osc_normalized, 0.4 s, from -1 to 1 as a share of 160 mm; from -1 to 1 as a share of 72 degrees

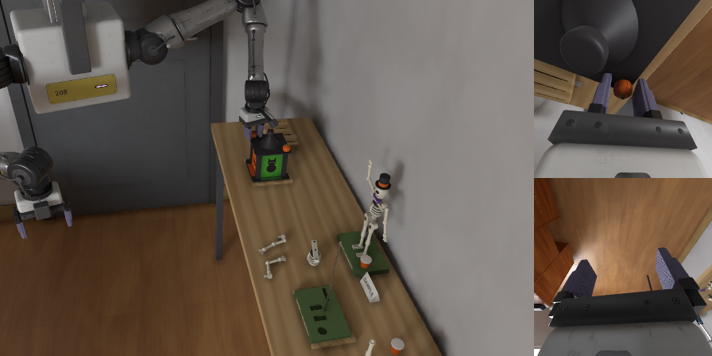R 579 -203 268, 0 0 -100, 0 100 0, 94. L 238 538 144, 0 0 -100, 6 -100 0, 35. Base. Camera 1611 -200 1166, -68 40 -62, 46 89 7

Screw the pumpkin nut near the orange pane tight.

[0.000, 0.000, 0.000, 0.000, 0.000, 0.000, -1.00, 0.000, 0.000, 0.000, 0.000, 0.000, 0.166, 0.24, 0.000, 0.000, 0.000]
